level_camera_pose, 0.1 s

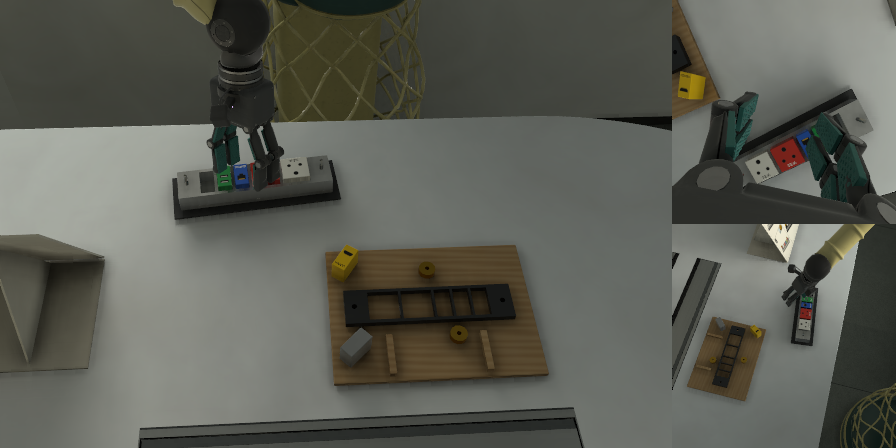R -118 847 758, 0 96 -27, -81 16 56, 69. Base. Camera 969, 2 79 61, 100 -2 0
R470712440500596473419516556069 B500500500

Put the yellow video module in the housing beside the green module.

R479711433502593463403512523069
